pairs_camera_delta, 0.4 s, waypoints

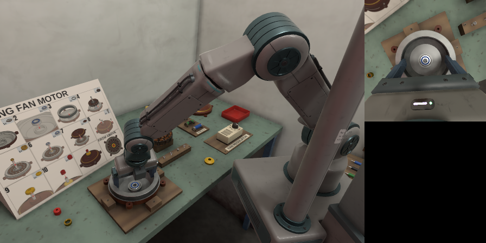R -150 179 734, -20 64 74, 90 -19 40, 102. Camera 590, 5 -86 -51

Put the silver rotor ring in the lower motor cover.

position x=+0 y=+5 z=+3 rotation rx=+0.1 ry=+0.0 rz=+0.1 grip=+7
